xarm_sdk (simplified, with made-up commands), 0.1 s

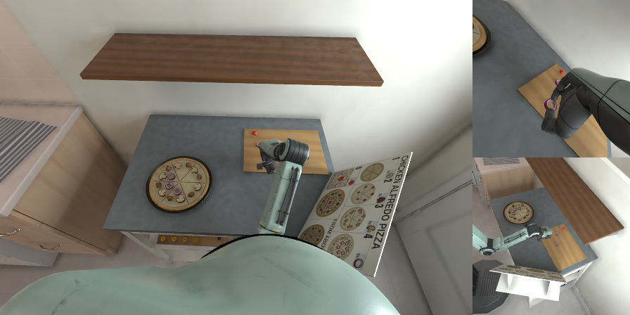R 589 136 58, 0 0 -100, 78 63 0, 12, tips 22 34 128, 24 77 131, 8 52 80, -13 50 71. Base. Head 26 54. Camera 96 32 772, 53 26 -81, 44 -90 0
arm.set_servo_cartesian([589.2, 135.9, 58.1, -179.8, 0.2, 129.0])
arm.set_gripper_position(88)
arm.move_thumb(22.1, 33.7, 128.5)
arm.move_index(23.8, 76.8, 130.7)
arm.move_middle(7.7, 52.5, 80.5)
arm.move_ring(-13.2, 49.6, 71.4)
base.move(0.0, 0.0, 0.0)
head.move(26.1, 53.7)

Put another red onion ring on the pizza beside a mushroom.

arm.set_servo_cartesian([555.4, 176.2, 58.3, -179.9, -0.1, 125.6])
arm.set_gripper_position(68)
arm.move_thumb(22.0, 34.6, 127.2)
arm.move_index(24.3, 73.6, 129.6)
arm.move_middle(7.7, 52.5, 80.4)
arm.move_ring(-13.2, 49.7, 72.1)
base.move(0.1, -0.1, 0.0)
